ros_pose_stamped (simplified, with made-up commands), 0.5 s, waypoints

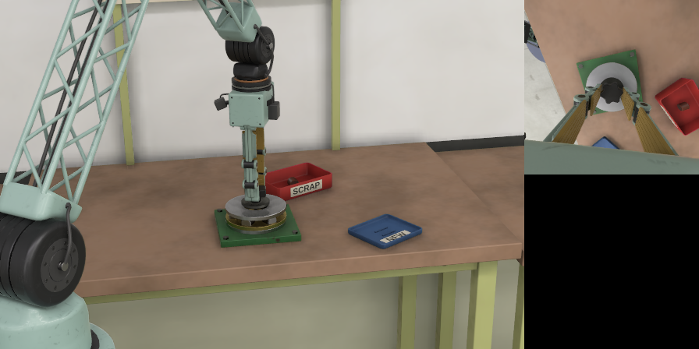R 762 17 109, 0 0 -100, 95 31 0, 52. Base. Camera -859 -988 871, 80 48 -36, 51 -86 -3
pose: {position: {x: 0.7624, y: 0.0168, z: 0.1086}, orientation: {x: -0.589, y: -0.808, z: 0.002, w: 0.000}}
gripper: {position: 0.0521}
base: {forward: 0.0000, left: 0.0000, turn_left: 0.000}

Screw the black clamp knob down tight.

pose: {position: {x: 0.7625, y: 0.0167, z: 0.1087}, orientation: {x: -0.865, y: -0.502, z: 0.001, w: 0.001}}
gripper: {position: 0.0476}
